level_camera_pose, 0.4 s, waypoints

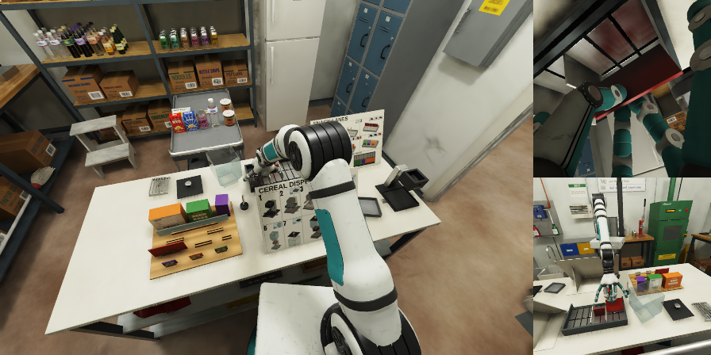R -25 760 704, -12 87 47, -24 -49 84, 1, tips 0 -6 146, 89 -29 145, 6 8 148, -5 8 147, -89 -29 145. Base. Camera 854, 0 76 65, 100 0 0
R494690426488587547476451584001t500500500i500500500m500500500r500500500l500500500 B500500500

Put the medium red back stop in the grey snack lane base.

R494691426488587547477451584004t502518487m491489492r513480483l499500500
